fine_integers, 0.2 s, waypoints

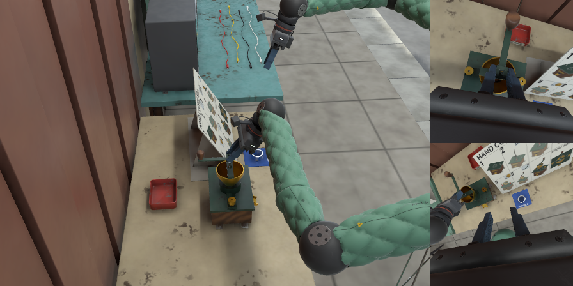R 705 -437 452, 36 20 -91, 0 -98 -21, 36. L 819 -172 256, 59 8 -80, 13 -99 0, 22. Camera 748 927 1220, 8 -77 -64, -100 -9 -3
70546,-43678,45159,-28827,636,-5327,3562,81877,-17218,25568,-29375,-1924,-9746,2162

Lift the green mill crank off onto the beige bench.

70884,-43339,44667,-28836,1176,-5130,3562,81478,-15918,27708,-29364,-1931,-9751,1159
